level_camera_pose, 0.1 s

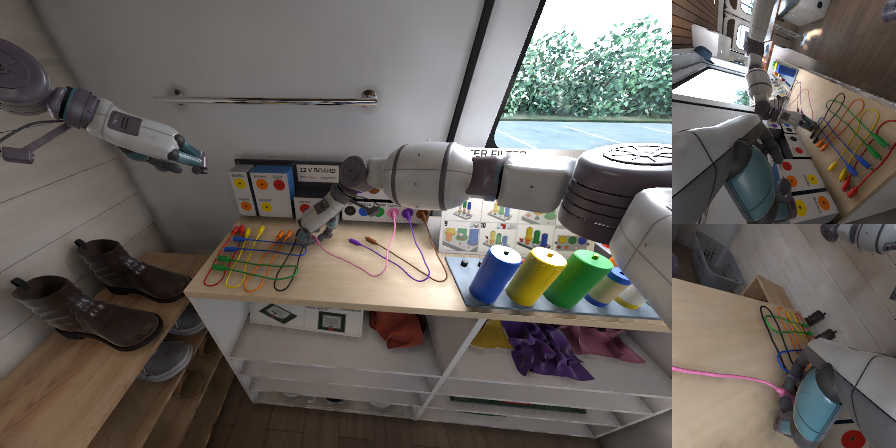R -64 451 543, -12 95 28, -91 1 -42, 0, tips 25 44 133, 27 74 135, 9 55 79. L -337 199 492, 6 76 65, -100 0 8, 14, tips 24 -34 133, 26 -83 135, 9 -54 93. Base. Head 0 35. Camera 454, 0 58 81, 100 0 0
R484613386488595528409501458000t500500500i500500500m500500500 L416550373506576565400500508014t500500500i500500500m500500500 B500500500 E500500

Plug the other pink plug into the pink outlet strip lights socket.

R484614386491595530404500473000t500503499i501496498
